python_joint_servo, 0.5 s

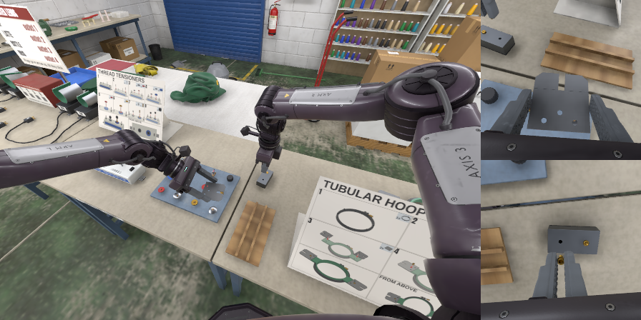R joints 106 21 -125 75 -65 21 -96, 579 -158 96, 0 0 -100, 87 -50 0, 8. L joints 97 37 -122 86 -27 47 -131, 501 47 108, -24 -73 -64, -95 31 1, 67. Torso joints 786. Base. Head -7 47. Camera 137 -9 627, 68 -8 -73, -12 -99 0
right.servo_j([1.842, 0.363, -2.183, 1.308, -1.127, 0.372, -1.668])
right.gripper.move(0.008)
left.servo_j([1.685, 0.648, -2.131, 1.498, -0.470, 0.825, -2.295])
left.gripper.move(0.067)
torso.move(0.786)
base.move(0.000, 0.000, 0.000)
head.move(-0.123, 0.812)

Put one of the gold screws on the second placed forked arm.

right.servo_j([1.841, 0.371, -2.186, 1.306, -1.123, 0.375, -1.676])
right.gripper.move(0.000)
left.servo_j([1.684, 0.638, -2.127, 1.494, -0.471, 0.822, -2.289])
left.gripper.move(0.055)
base.move(0.005, -0.021, -0.054)
